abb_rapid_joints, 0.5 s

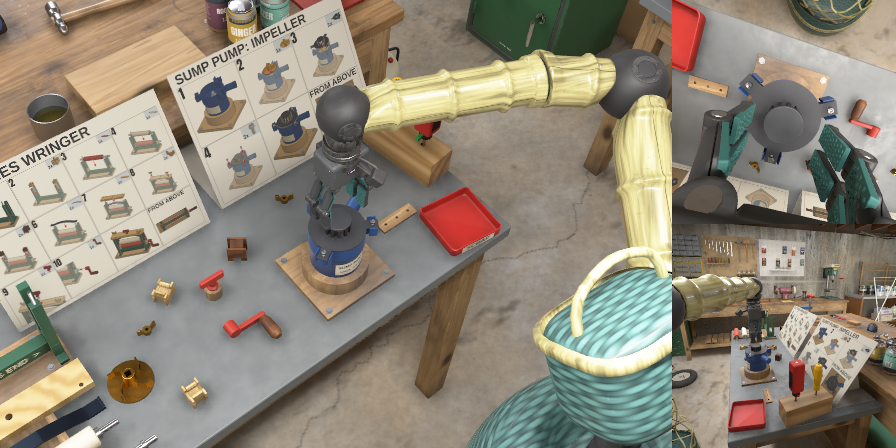R joints 112 32 83 107 109 90 -114, 670 -22 213, 0 0 -100, -13 99 0, 71. Torso joints 523. Base. Camera -73 480 1371, 49 -33 -80, -52 -85 3
MoveAbsJ [111.6,32.5,83.3,106.7,108.9,89.8,-114.4], vmax, fine, tool0;
g_MoveTo 70.8;
Set_torso [523.0];
Set_base [0.0,0.0,0.0];

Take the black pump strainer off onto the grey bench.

MoveAbsJ [110.1,32.7,81.7,107.8,106.7,87.6,-113.5], vmax, fine, tool0;
g_MoveTo 60.1;
